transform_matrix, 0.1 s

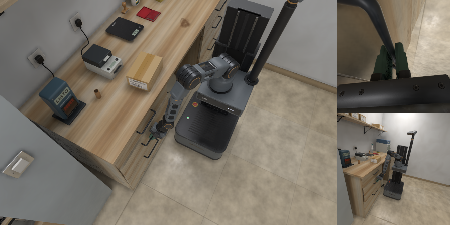R 506 -251 648, 38 -42 -82, -1 89 -46, 10. Camera 962 103 1964, -44 -23 -87, -46 89 0
matrix: -0.925 -0.005 0.380 0.506 -0.179 0.889 -0.422 -0.251 -0.336 -0.458 -0.823 0.648; gripper: 0.010

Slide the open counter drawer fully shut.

matrix: -0.926 0.006 0.377 0.505 -0.168 0.889 -0.426 -0.254 -0.338 -0.458 -0.822 0.649; gripper: 0.000
